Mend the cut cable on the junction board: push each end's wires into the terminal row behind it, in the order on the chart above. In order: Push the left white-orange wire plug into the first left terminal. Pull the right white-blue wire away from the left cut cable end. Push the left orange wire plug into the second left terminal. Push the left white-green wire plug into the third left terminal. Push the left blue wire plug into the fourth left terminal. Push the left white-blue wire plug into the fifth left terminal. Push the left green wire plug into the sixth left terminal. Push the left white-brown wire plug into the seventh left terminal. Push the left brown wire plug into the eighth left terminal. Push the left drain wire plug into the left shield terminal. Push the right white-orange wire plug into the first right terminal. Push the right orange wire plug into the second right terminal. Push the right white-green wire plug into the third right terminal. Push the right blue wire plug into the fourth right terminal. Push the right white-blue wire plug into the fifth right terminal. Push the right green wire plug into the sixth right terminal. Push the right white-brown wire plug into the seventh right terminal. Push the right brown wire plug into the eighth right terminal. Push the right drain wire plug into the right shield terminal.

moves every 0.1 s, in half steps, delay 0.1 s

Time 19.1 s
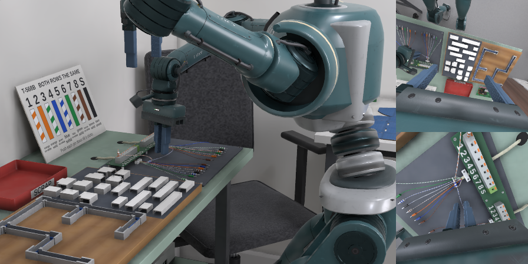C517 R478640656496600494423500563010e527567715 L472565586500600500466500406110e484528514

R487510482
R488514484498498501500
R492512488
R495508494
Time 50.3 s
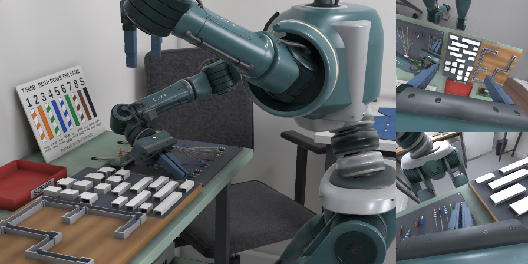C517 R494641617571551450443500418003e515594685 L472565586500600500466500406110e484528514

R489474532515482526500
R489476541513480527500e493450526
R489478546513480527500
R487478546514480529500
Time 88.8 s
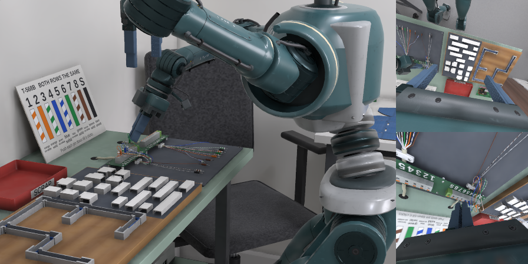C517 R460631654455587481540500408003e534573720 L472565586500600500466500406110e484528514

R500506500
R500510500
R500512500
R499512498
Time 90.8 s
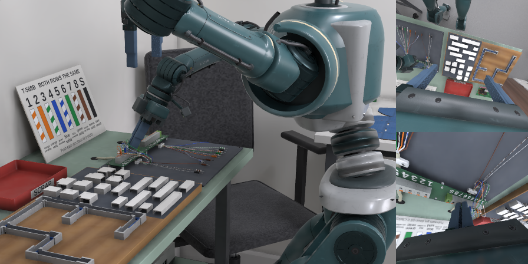C517 R459635654455587480540500408003e533575720 L473565586500600500466500406110e484528514

R500500500
R500498500
hold
R500498500500500500510
R500498500500500500507
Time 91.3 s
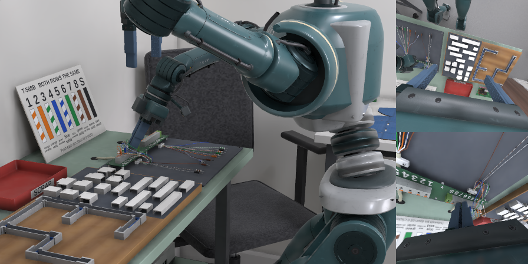C517 R459635654455587481540500408003e533574719 L472565586500600500466500406110e484528514

hold
hold
hold
hold
R507490501503504492500
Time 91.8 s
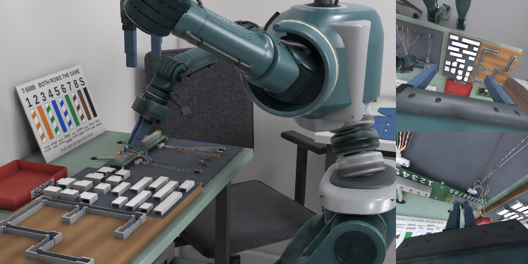C517 R459635654455587481540500408010e533574719 L472565586500600500466500406110e484528514

R513478503506510481500
R515472499507514474500
R520476495508516471500
R524484490508518467500
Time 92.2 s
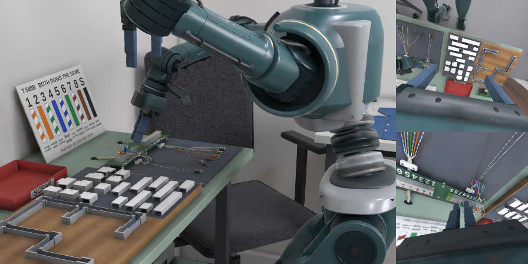C517 R462631654466593487533499406010e530571717 L472565586500600500466500406110e484528514

R529490486507518465500
R530494483506518466500
R530494483506516466500
R528496484506516466500
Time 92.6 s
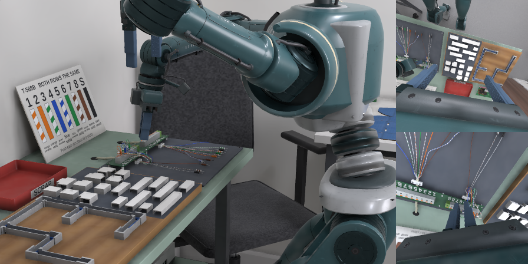C517 R468629651489599495520498402010e523567711 L472565586500600500466500406110e484528514

R527496482506518466500
R529496481506518466500
R527496482504516467500
R527502482502516468500
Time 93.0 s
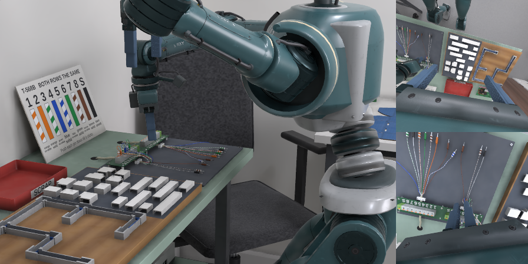C517 R474628647513599499508498400010e518566704 L472565586500600500466500406110e484528514

R527506482501518466500
R528512484498518465500
R528514484497518466500
R528516484495518467500
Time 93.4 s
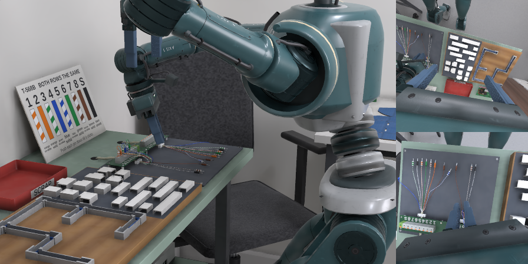C517 R479629644536593496495498400010e514569698 L472565586500600500466500406110e484528514

R527516482495518467500
R527514482495516467500
R525514483495516467500
R525516483495516467500
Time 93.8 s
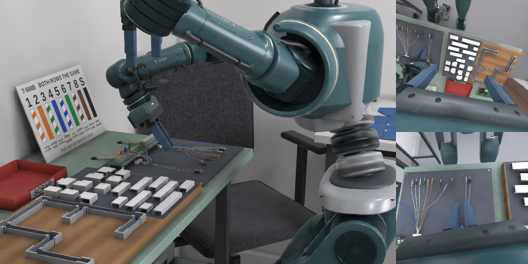C517 R485632641557582488482498402010e512575693 L472565586500600500466500406110e484528514

R525518483495518467500e498524483
R525518483493518468500e497516486
R524518486491516469500e501522488
R519516489491514473500
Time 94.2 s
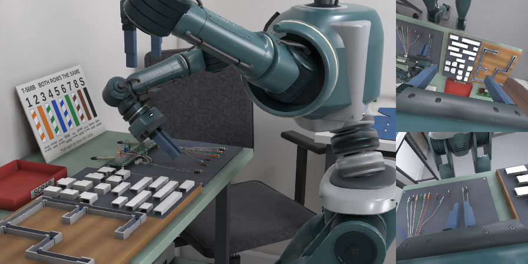C517 R490636637572565477469500405010e512580689 L472565586500600500466500406110e484528514

R513512491493512481500
R508508494495508489500
R505504497
R502502499499500498500
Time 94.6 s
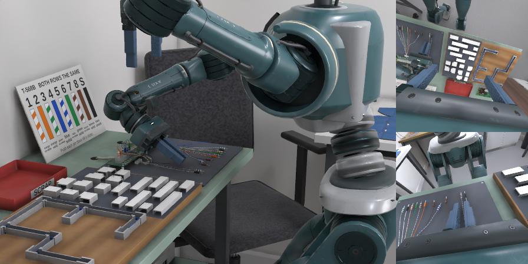C517 R493638635577555468462500407010e513585688 L472565586500600500466500406110e484528514

hold
hold
hold
R513502496495500498500
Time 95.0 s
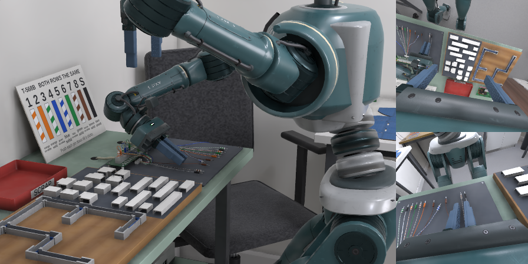C517 R493638635578554468462500407010e513585688 L472565586500600500466500406110e484528514

R527504491488500499500
R536506487484500499500
R536506487481500498500
R530508489486500498500
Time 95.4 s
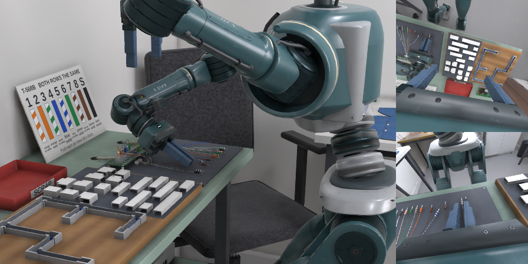C517 R499639633578551464463492408010e515588691 L472565586500600500466500406110e484528514

R519510493491500500500
R511510495496500500500
R505508497
R502504499
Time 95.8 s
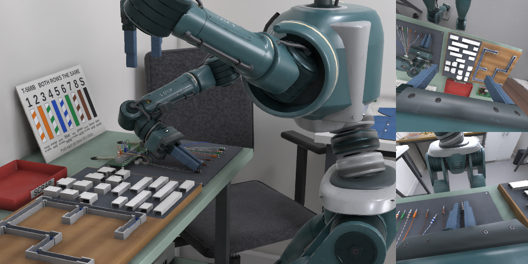C517 R502641632578548461462487408010e518591694 L472565586500600500466500406110e484528514

R500504500
hold
hold
hold
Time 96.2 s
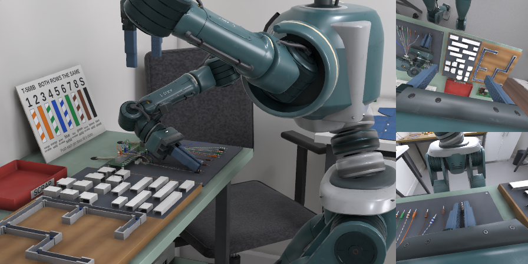C517 R502641632579548461462487408010e518591694 L472565586500600500466500406110e484528514

R500504500500500500489
hold
hold
hold
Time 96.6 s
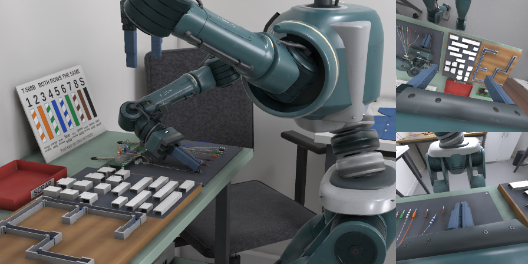C517 R502641632579547461462486408004e518591694 L472565586500600500466500406110e484528514

R500502500504500503500
R496494502506496508500
R492486506511494517500
R483476511512490525500
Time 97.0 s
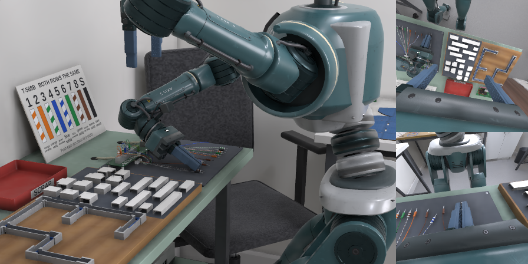C517 R502640632577551463465487407003e518590694 L472565586500600500466500406110e484528514

R477474516515488531500
R473472518514486533500
R471474519514484533500
R469474519514484533500e493444508
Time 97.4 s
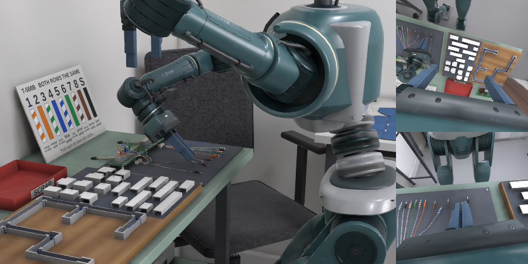C517 R497635635567571476475490404003e516582697 L472565586500600500466500406110e484528514

R469476519514484533500e495448507
R469476522512486534500
R468480520510486535500
R468486520506484535500
